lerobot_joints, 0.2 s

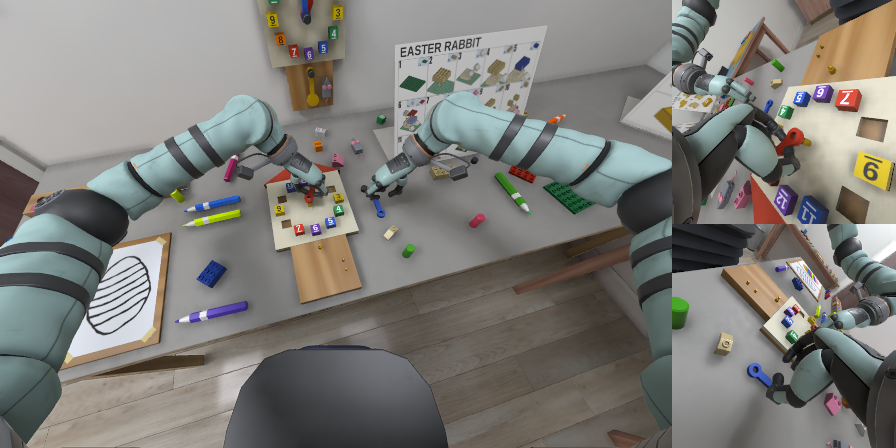R joints 81 57 -66 93 135 -75 -39, 521 -111 810, 0 0 -100, -23 97 0, 10, tips 14 23 90, 15 55 91, 5 37 63. L joints 74 43 -52 87 123 -85 -31, 535 57 801, 5 -1 -100, 26 96 0, 4, tips 15 -27 90, 16 -49 91, 6 -38 54. Torso joints 144. Base. Head 0 45. Camera 208 0 1234, 50 0 -87, 0 -100 0
{"right_j1.pos": 80.7, "right_j2.pos": 57.2, "right_j3.pos": -66.1, "right_j4.pos": 92.6, "right_j5.pos": 135.0, "right_j6.pos": -75.3, "right_j7.pos": -38.8, "right_grip.pos": 13, "right_thumb_x.pos": 14.2, "right_thumb_y.pos": 23.0, "right_thumb_z.pos": 90.2, "right_index_x.pos": 14.6, "right_index_y.pos": 55.4, "right_index_z.pos": 91.4, "right_middle_x.pos": 5.5, "right_middle_y.pos": 36.7, "right_middle_z.pos": 62.8, "left_j1.pos": 73.8, "left_j2.pos": 43.2, "left_j3.pos": -51.6, "left_j4.pos": 87.3, "left_j5.pos": 122.8, "left_j6.pos": -85.5, "left_j7.pos": -31.1, "left_grip.pos": 5, "left_thumb_x.pos": 15.2, "left_thumb_y.pos": -26.8, "left_thumb_z.pos": 90.0, "left_index_x.pos": 15.6, "left_index_y.pos": -49.1, "left_index_z.pos": 91.3, "left_middle_x.pos": 5.7, "left_middle_y.pos": -37.8, "left_middle_z.pos": 54.0, "t1.pos": 144.0, "forward.pos": 0.0, "left.pos": 0.0, "turn_left.pos": 0.0, "pan.pos": -0.1, "tilt.pos": 45.0}

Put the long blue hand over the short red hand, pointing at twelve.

{"right_j1.pos": 80.8, "right_j2.pos": 57.1, "right_j3.pos": -66.1, "right_j4.pos": 92.6, "right_j5.pos": 134.9, "right_j6.pos": -75.3, "right_j7.pos": -38.7, "right_grip.pos": 14, "right_thumb_x.pos": 14.2, "right_thumb_y.pos": 23.1, "right_thumb_z.pos": 89.7, "right_index_x.pos": 14.5, "right_index_y.pos": 55.9, "right_index_z.pos": 91.6, "right_middle_x.pos": 5.4, "right_middle_y.pos": 36.7, "right_middle_z.pos": 62.3, "left_j1.pos": 73.7, "left_j2.pos": 43.3, "left_j3.pos": -51.6, "left_j4.pos": 87.3, "left_j5.pos": 122.8, "left_j6.pos": -85.5, "left_j7.pos": -31.2, "left_grip.pos": 1, "left_thumb_x.pos": 15.3, "left_thumb_y.pos": -30.1, "left_thumb_z.pos": 88.7, "left_index_x.pos": 16.2, "left_index_y.pos": -45.2, "left_index_z.pos": 89.4, "left_middle_x.pos": 5.7, "left_middle_y.pos": -37.8, "left_middle_z.pos": 53.9, "t1.pos": 144.0, "forward.pos": 0.1, "left.pos": -0.1, "turn_left.pos": 0.0, "pan.pos": -0.2, "tilt.pos": 45.1}
